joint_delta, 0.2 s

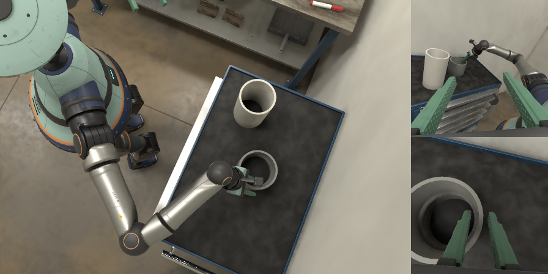R joints -34 91 39 109 -115 77 59, 445 -521 1050, 43 -32 -84, -59 -80 0, 28. L joints 54 33 -8 126 -72 74 21, 332 53 1307, 8 -98 -16, -89 -14 43, 80. Torso joints 388. Camera 281 -492 2145, 7 17 -98, 93 -36 1

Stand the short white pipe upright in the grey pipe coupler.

R500500500500500500500518
